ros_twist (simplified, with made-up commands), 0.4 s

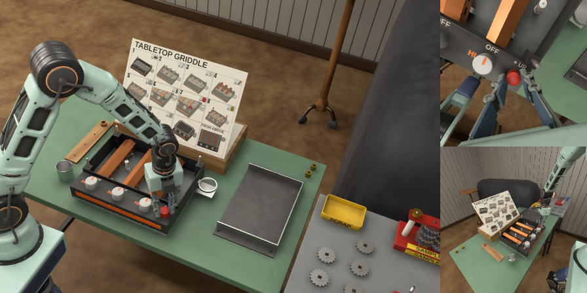R 341 -270 97, 0 0 -100, 67 -74 0, 29. Base. Camera -466 -659 1241, 69 20 -70, 35 -93 8

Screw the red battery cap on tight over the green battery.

twist: {linear: {x: 0.000, y: -0.002, z: 0.000}, angular: {x: 0.00, y: 0.00, z: 0.01}}
gripper: {position: 0.044}
cmd_vel: {linear: {x: 0.000, y: 0.000}, angular: {z: 0.000}}
